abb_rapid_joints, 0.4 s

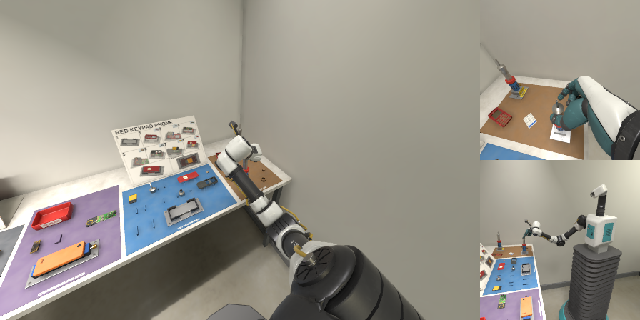R joints 26 32 98 -15 -97 109, 512 -535 195, 60 -19 -78, -30 -95 0, 20, tips 16 22 124, 16 72 125, 6 43 73, -10 41 64, -22 40 58. Torso joints 344. Base. Head -43 35. Camera 76 -66 638, 57 -56 -59, -69 -73 2
MoveAbsJ [26.0,31.9,98.4,-14.8,-97.0,109.1], vmax, fine, tool0;
g_MoveTo 20.1;
Set_thumb [15.6,22.4,124.4];
Set_index [15.6,71.6,125.1];
Set_middle [6.0,43.3,73.2];
Set_ring [-9.8,40.9,64.1];
Set_little [-21.7,39.8,57.7];
Set_torso [343.6];
Set_base [0.0,0.0,0.0];
Set_head [-43.4,34.7];

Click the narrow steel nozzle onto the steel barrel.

MoveAbsJ [24.6,31.3,97.7,-15.4,-95.4,110.2], vmax, fine, tool0;
g_MoveTo 22.1;
Set_thumb [14.7,20.9,124.4];
Set_index [14.8,73.5,125.1];
Set_middle [5.8,43.4,73.5];
Set_ring [-10.3,39.8,66.1];
Set_little [-20.9,38.8,59.9];
